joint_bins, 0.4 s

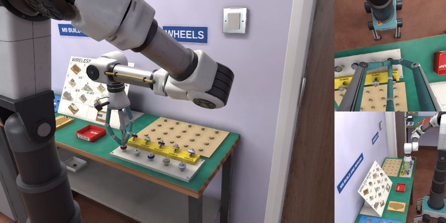R joints 49 24 -94 124 48 -94 45, 326 32 50, 0 0 -100, 57 82 0, 0, tips 0 -4 198, 6 3 199, -6 3 199. Torso joints 487. Camera -268 -622 545, 73 55 -40, 58 -81 -5

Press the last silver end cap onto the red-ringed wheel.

128 128 128 129 128 127 128 90 128 128 128 128 128 128 128 128 128 128
